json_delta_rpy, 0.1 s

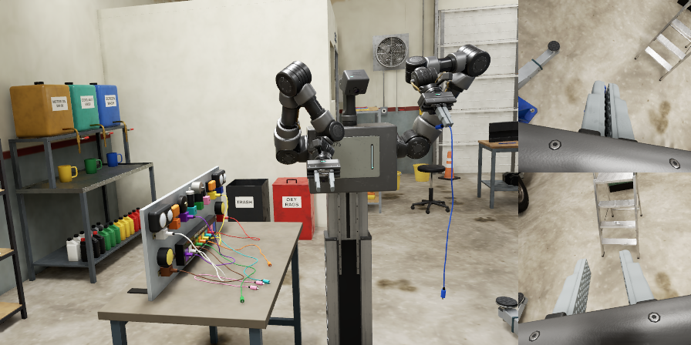R 529 -140 1272, 88 0 -48, 0 -100 0, 33. L 433 273 1453, 68 18 -71, 26 -97 0, 3. Base. Camera 1972 -238 1584, -98 -8 -17, -7 100 -5

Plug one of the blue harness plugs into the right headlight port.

{"left": {"grip": 0.04}, "base": {"forward": -0.9, "left": 0.0, "turn_left": 0.0}}
